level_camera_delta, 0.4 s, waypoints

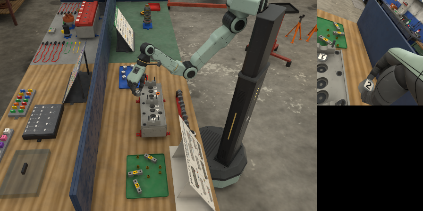R -111 1010 1240, 0 100 0, -60 0 -80, 15, tips 20 32 148, 21 79 150, 8 53 77, -14 51 68. Base. Camera 1247, 1 67 74, 100 -2 0

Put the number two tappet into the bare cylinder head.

R573486423500515500485t502522494i503479493m500500500r500500500 B500500500
